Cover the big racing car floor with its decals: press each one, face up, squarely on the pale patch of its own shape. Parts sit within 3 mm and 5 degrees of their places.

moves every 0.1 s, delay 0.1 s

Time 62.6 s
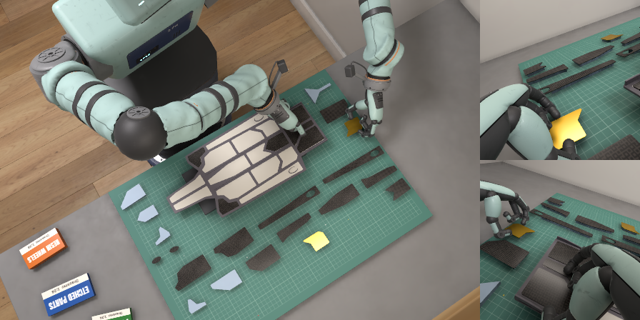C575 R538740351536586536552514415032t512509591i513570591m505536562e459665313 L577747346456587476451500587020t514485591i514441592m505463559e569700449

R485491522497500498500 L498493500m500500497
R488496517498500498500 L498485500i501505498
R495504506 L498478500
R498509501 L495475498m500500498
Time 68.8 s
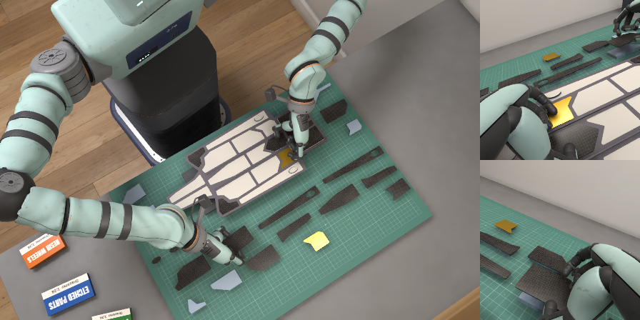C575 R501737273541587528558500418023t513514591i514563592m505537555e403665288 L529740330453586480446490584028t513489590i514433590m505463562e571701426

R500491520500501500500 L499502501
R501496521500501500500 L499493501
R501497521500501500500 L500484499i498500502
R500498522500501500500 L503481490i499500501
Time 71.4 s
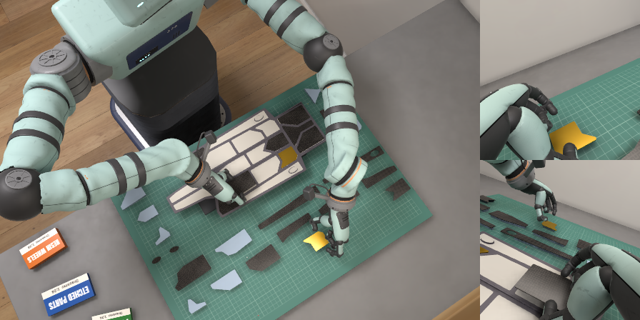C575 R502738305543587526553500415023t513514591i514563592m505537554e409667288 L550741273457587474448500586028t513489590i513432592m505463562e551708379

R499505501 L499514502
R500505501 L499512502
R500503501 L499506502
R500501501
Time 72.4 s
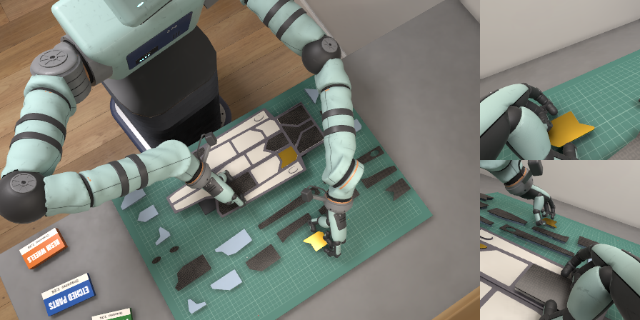C575 R502740305543586526552500415023t514514591i514563592m505537554e410669287 L550747273457587474448500586025t513486590i513435592m505463562e550711379

Rt498498500i500502500 Lt500499500i500505500
Rt499497500i500503500 Lt499505500i500505500
Rt499495501i499506500m500499503 Lt499503500i500502499
Rt499497500m500500505 Lt500500499i501502498m500500497
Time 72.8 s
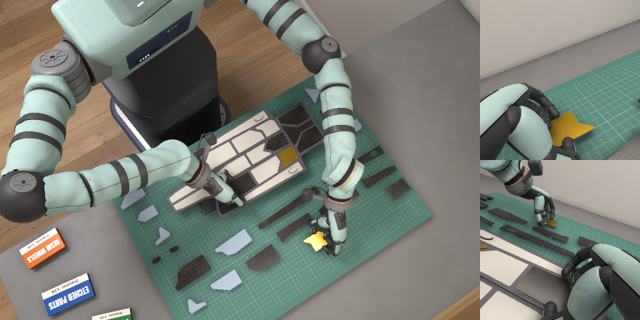C575 R502740305543586526552500415027t513512591i514565592m505537554e410669287 L550747273457587474448500586020t513485591i514440592m505463562e550711379

Rm500500505 Lt500497499i500502499
Rt500499500m500500505
Rt500499500 Lt500498500m500500497
R495495508503500502500e501493503 L499497502
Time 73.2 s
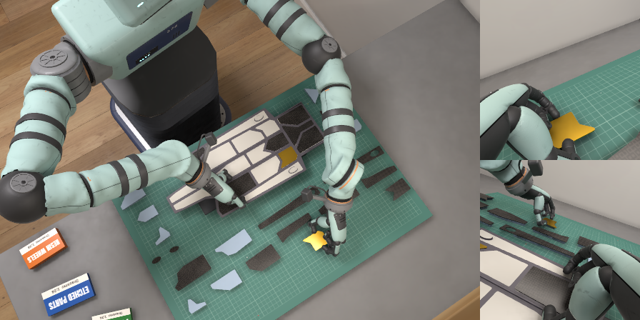C575 R502740305543586526552500415031t512509591i513570592m505537561e410669287 L550747273457587474448500586020t513484591i514440591m505463560e550711379

R488490519508500505500 L499495502
R488491520508500505500 L499489502
R494501511 L499481502
R499507503 L498476505i501504499
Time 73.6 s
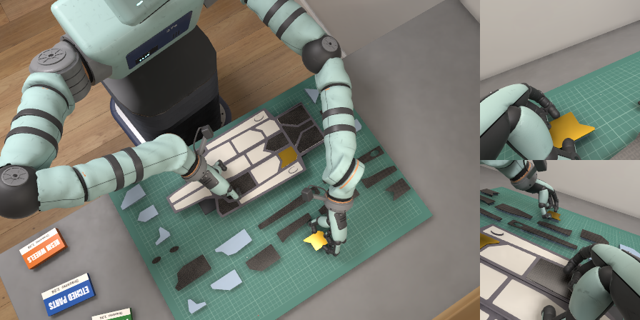C575 R498738311539586533552510415032t512509591i513570592m505537562e409665288 L550744273457587474448500586020t513484591i514440591m505463557e550709379

R500509500 L495475512e510487509
R499506501 L491478524m500500499
R499504502 L486485537500500501500
R499498502 L483494544t500498499
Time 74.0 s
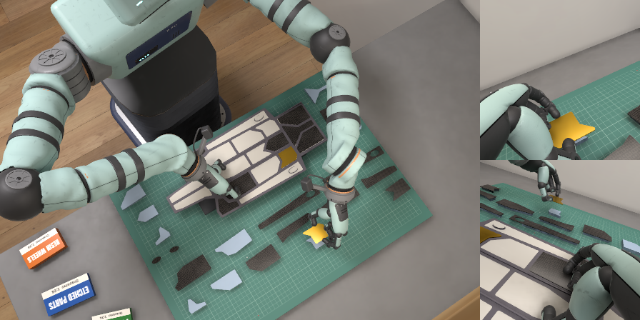C575 R498741311539586533552509415031t512509591i514569590m505537562e409666288 L547735280458587474448501585020t513484591i514440592m505463557e559704389

R499488501 L482498545t500497499m500500499
R502482496i498500501 L481498545i501505499m500499498
R505482488i499500500 L481498546i500505498
R510488475499499499500i500499500 L481499547
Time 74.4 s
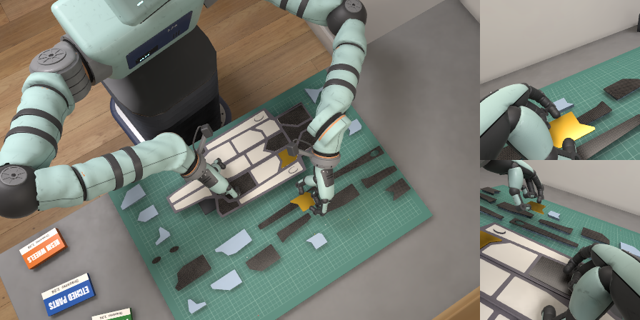C575 R499736310539586534552510415032t512509591i513570592m505537562e407663289 L539734300458586473448501585020t514484591i515440592m505463555e567703405

R516494459497498499500e502502499 L481499546
R519498450497498498500e507505498 L481500545
R520499448497498498500e511505498 L482499545
R520498447497498498500 L481499546
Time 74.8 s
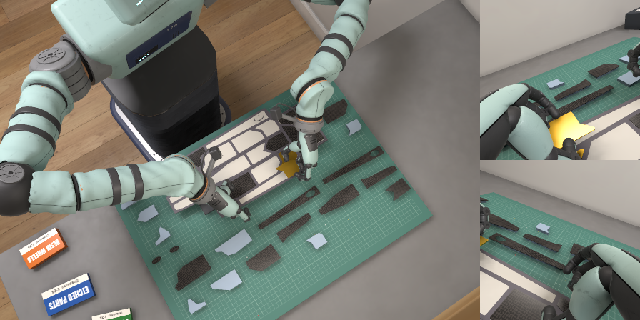C575 R506734291539586533554507416031t512509591i513569592m505537562e409665289 L531734319457586473448501585020t514484591i514440592m505462555e571701420

R520498447496498498500 L481499546
R518502452496499498500 L482500542501500500500
R516507460497499498500 L485503536e500492524
R511512470 L489506526
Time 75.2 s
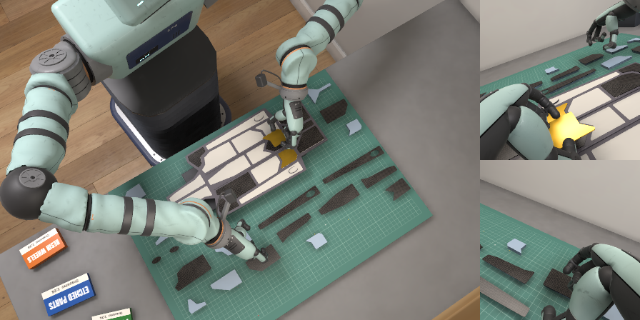C575 R515735270540587530557502418031t512509591i513569592m505537562e416670287 L524734338458587473447501585020t514484591i514440592m505462555e572697433

R506517483498500499500 L493507515
R502515493 L496506507
R500506498
R499500501
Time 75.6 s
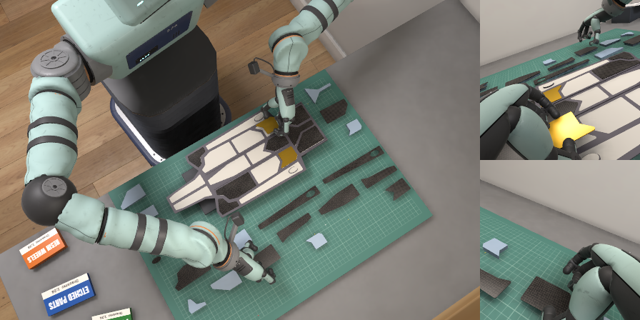C575 R517741262541587529558500418031t512509591i513569592m505537562e419674286 L522737344457587474448500585020t514484591i514440592m505462555e571698436

hold
L499499501
hold
hold
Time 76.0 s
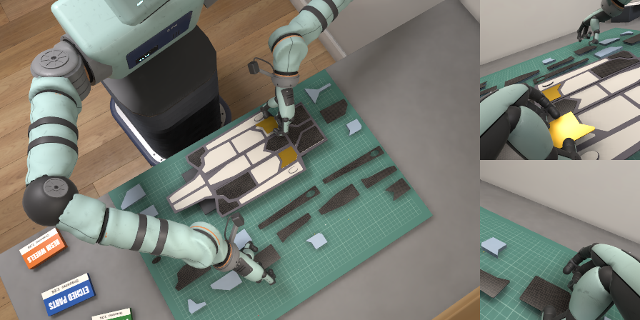C575 R518741262541587529557500418031t512509591i513569592m505537562e419674286 L522737344457587474448500585020t514484591i514440592m505462555e571698436

L499499500
hold
L499499500
Lt499497498
hold
R498499501
R496499500 L497499499 B501501501
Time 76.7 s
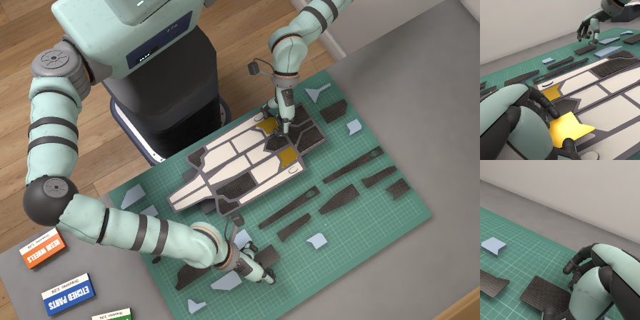C575 R517741262541587529557500418031t512509591i513569592m505537562e419674286 L521738343457587474448500585020t513483591i514440592m505462555e571698436

R491499498500501500500 L494499497500501500500 B501503504
R487499497 L491499496 B502504506
R483498496500502500500 L488498495500502500500 B503506509
R478498493500503500500 L484498492500503500500 B504508511
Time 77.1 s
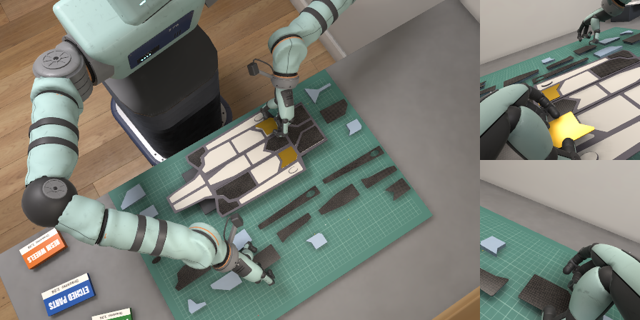C575 R517741262541587529557500418031t512509591i513569592m505537562e419674286 L521738343457587474448500585020t513483591i514440592m505462555e573700434

R474499492500503500500 L482499490500503500500 B505510513
R471499491500503500500 L480499489500503500500 B506511515
R469499490500503500500 L478498488499503500500 B506512516
R466499489500503500500e475497501 L476498488499503500500 B507513517
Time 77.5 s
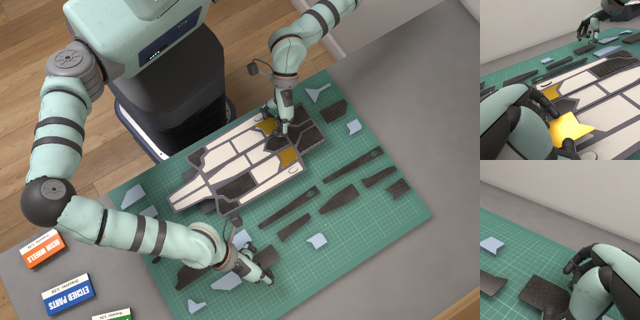C575 R517742262541586528557500418031t512509591i513569592m505537562e419673286 L521738343457587475448500585020t513483591i514440592m505462555e577703430

R463498489500503500500 L474498487500503500500 B507513518
R464498489500504500500 L474499487500504500500 B507514519
R463498489500504501500 L474498486500504500500 B507514520
R463499489500503501500 L474498487500504500500 B507514519
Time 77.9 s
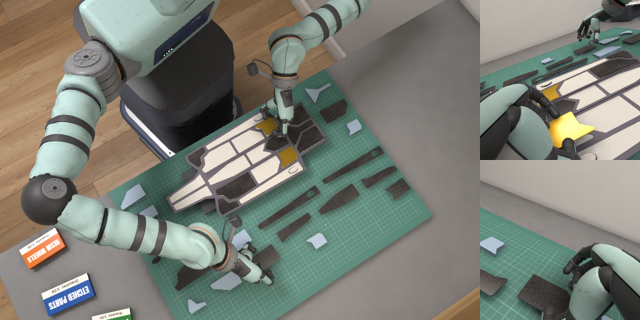C575 R517741262542586528557500418031t512509591i513569592m505537562e420672287 L521738343458587474448500585020t513483591i514440592m505462555e582705426

R465499489500503500500 L475499487499504500500 B507513518
R466499489500504500500 L476498488499503500500 B507513518
R469499490500503500500 L478498489500503501500t498498499i501505498 B506512517
R472499492500503500500 L480498490500503501500 B505511514
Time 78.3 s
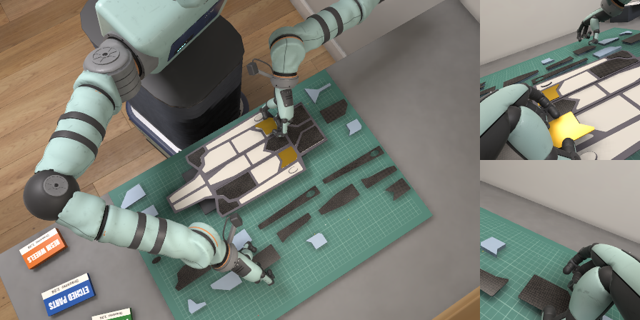C575 R517742262541586529557500418031t512509591i513569592m505537562e420674289 L521738343458587474448500585020t513483591i514440592m505462555e584707424

R475498493500503501500 L482498491500503500500 B505509512
R479498494500502501500e490499503 L485499493 B504508511
R484499495500501500500 L489499494499501500500 B503506509
R488498497500501500500 L492498497499501500500 B502504506
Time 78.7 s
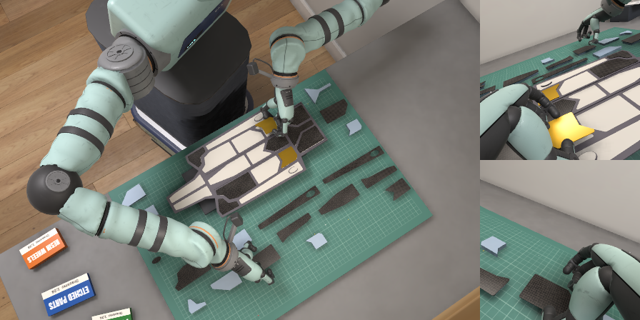C575 R517742262541587529558500418031t512509591i513569592m505537562e421674292 L521738343457587474447499585020t512483591i514440592m505462555e585707422

R493498499500501500500 L494499499 B502502504
R497498500
hold
L500498501
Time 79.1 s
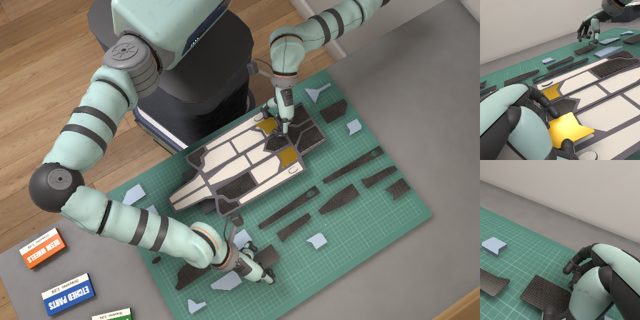C575 R517742262541586529558500418031t512509591i513569592m505537562e421675292 L521738343457587474447500585020t512483591i514440592m505462555e585707422

hold
hold
Lt501498499
hold
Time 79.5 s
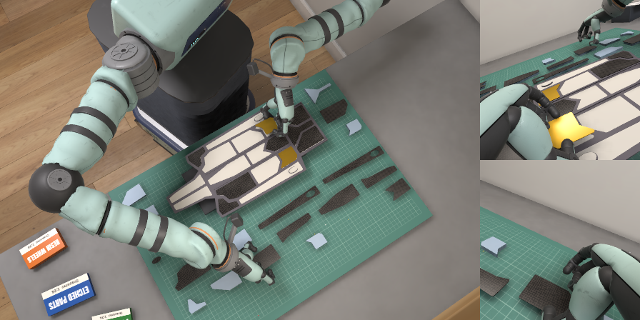C575 R517742262541586529558500418031t512509591i513569592m505537562e421675292 L521738343457586474447500585020t512483591i514440592m505462555e585707422

hold
R500506502 L500501501500499500500
R501513503e509507495 L501504501
R501511503e507506496 L501505501
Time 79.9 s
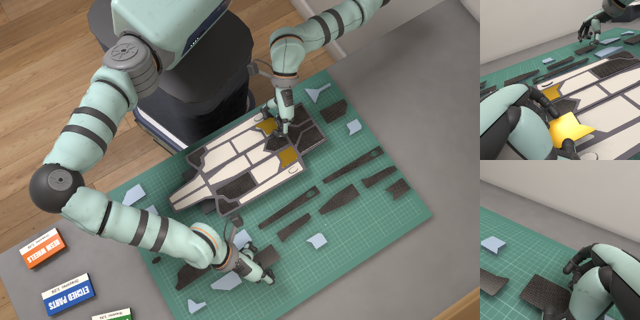C575 R517744262541586529558500418031t512509591i513569592m505537562e422676291 L521739343457587473447500585020t513484591i514440591m505462555e585708422

R500506502e505505497 L500504501
hold
hold
R500498502
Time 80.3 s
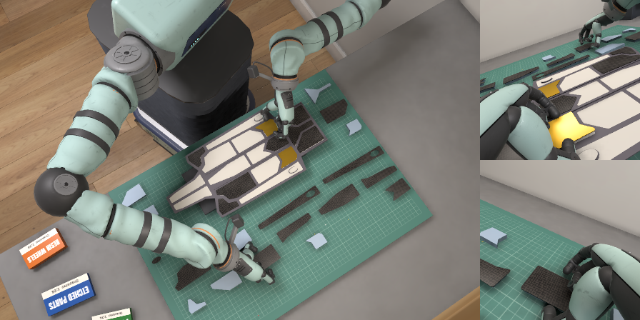C575 R517747263541586529558500418031t512509591i513569592m505537562e422677291 L521740343457587473447500585020t513484591i514440591m505462555e585709422

hold
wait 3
R500497502 L500498502
hold
hold
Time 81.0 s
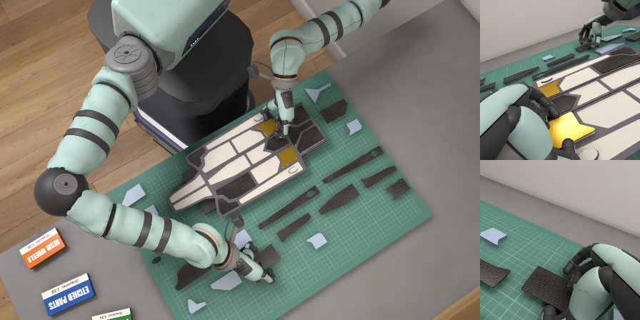C575 R518747263541586529558500418031t512509591i513569592m505537562e422677291 L522740343457587473447500585020t513484591i514440591m505462555e585709423

hold
R500499502
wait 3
Rt501505500i501495500 Lt500499499i500502499
Rt502511500i502490500 Lt500499500i500501500
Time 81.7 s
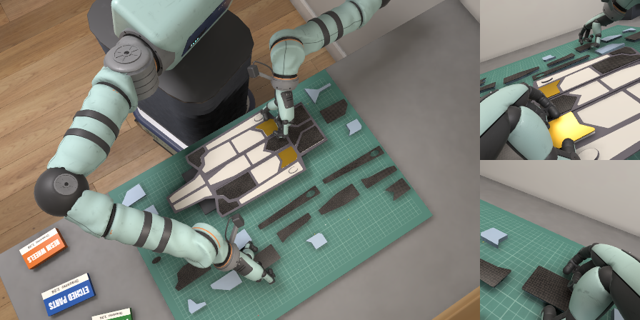C575 R518747263541586529558500418030t512510591i513568592m505537562e422677291 L522740343457587473447500585020t513484591i514440591m505462555e585709423

Rt500502499i500498499 Lt500501500i500499500
Rt500499499i500499499 Lt500502500i500498500
Ri500498500 Lt500503500i500497500
Rt500501500i500496500 Lt499507500i499492500m500501503
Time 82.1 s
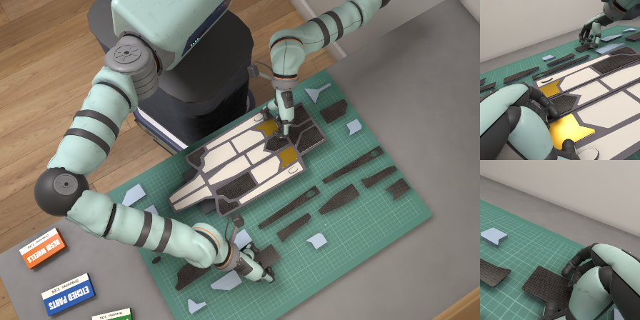C575 R518747263541586529558500418024t513513590i514563591m505537562e422677291 L522740343457587473447500585023t513485591i514438591m505462555e585709423

Rt500501500i500499500 Lt498505500m500500505
Rt501503500 Lt499503500m500500505
Rt501504500 Lt501501500m500500504
Lm500501503
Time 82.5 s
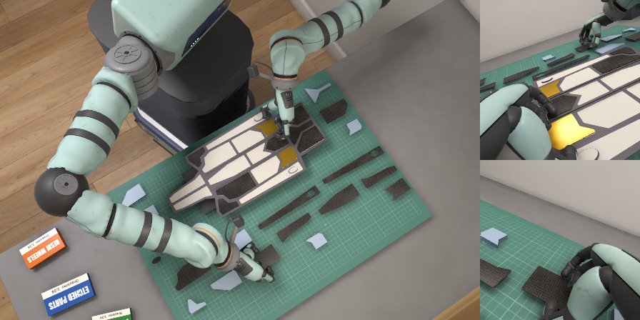C575 R518747263541586529558500418021t514516591i514563591m505537562e422677291 L522740343457587473447500585031t512490591i513431591m505463561e585709423

Rt500499500
Rt500501499i501496499m500500499
Rt500503499i501495499m500500497
hold
R500497502m500500497 L496495508503500502500
R500494502t500504499m500500497 L488490519507500505500
R500488502 L487492520507500505500
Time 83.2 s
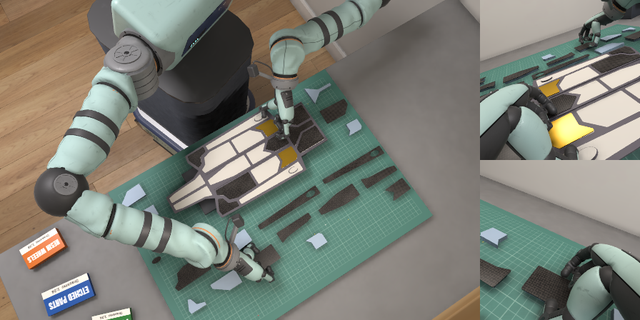C575 R518746263541586529558500418021t514515591i514562591m505537558e422677291 L520739346455586476447495584030t513490591i513431591m505464562e585706423

R499482502m500500497 L493500512
R499477505500504500500 L498506504
R499474512500511501500 L500508501
R497479521500522501500 L500507501
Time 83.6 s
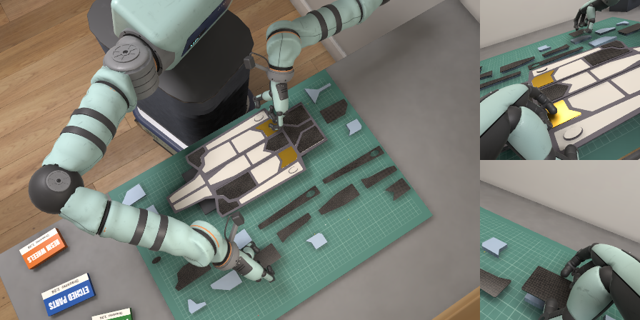C575 R517739264542587527554500416021t514516591i514562592m505537555e418675293 L517740350453586480447490584030t513490591i513431591m505464562e585707423

R495487529500533501500
R496492534499540500500 L500499502
R498495537499544499500e541486492 L500490502i498499502
R498497539500546499500e561479493 L502482501
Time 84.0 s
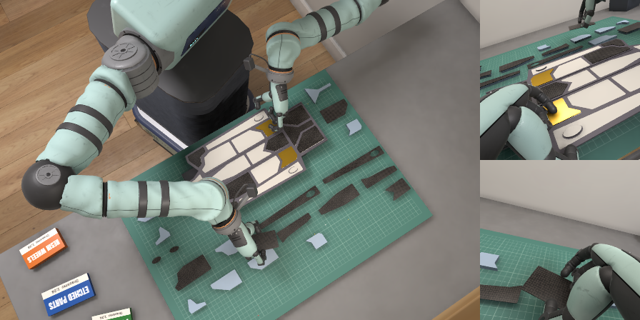C575 R516734276550587503505500400021t514516591i514562592m505537555e425672292 L517740350453586480447490584030t513490591i514431591m505464562e585706423

R495498540500546500500e575477499 L507481502
R494499541499546502500 L515487504i500501500
R495499542500546502500 L525493506499501499500
R497500541501546501500 L533497507498501499500
